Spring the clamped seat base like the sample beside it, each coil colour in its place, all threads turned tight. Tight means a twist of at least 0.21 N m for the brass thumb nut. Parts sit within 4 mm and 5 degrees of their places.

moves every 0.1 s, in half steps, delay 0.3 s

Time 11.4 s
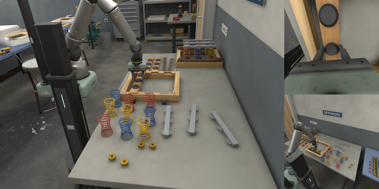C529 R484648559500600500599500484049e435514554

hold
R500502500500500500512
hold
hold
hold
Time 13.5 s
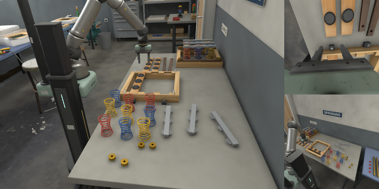C529 R496636621500600500599500483058e441519584

R518556603e539564568
R516554587500500498500e532562559
R513544566
R508530544
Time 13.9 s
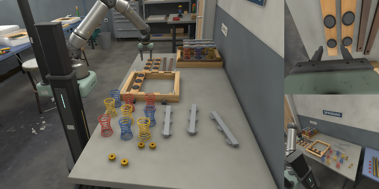C529 R500644646499600500598501482058e450531599

R505516525
hold
hold
hold
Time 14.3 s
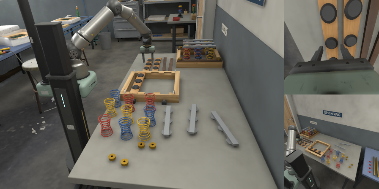C529 R502652659500600500598500482058e453539606

hold
hold
R500504500
R500510500
